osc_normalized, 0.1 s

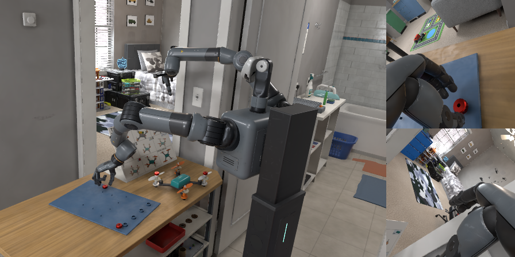R 685 -26 470, 24 -36 -90, 86 -36 37, 96, tips 17 -13 122, 29 106 123, 6 107 125, -18 107 121. L 602 390 40, 2 2 -100, -62 -79 -2, 34, tips 16 -21 124, 26 -72 125, 6 -72 125, -13 -41 67. Base. Camera -689 1024 828, 70 -64 -32, -65 -75 8

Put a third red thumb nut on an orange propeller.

[0.000, 0.000, 0.000, 0.000, 0.000, 0.000, -1.00, 0.000, 0.000, 0.000, 0.000, 0.000, 0.000, 0.000, 0.000, 0.000, 0.000, 0.000, 0.000, 0.004, -0.007, -0.024, 0.000, 0.000, 0.000, 0.29, 0.000, 0.000, 0.000, 0.000, 0.000, 0.000, 0.000, 0.000, 0.000, 0.000, 0.000, 0.000, 0.000, 0.000, 0.000]
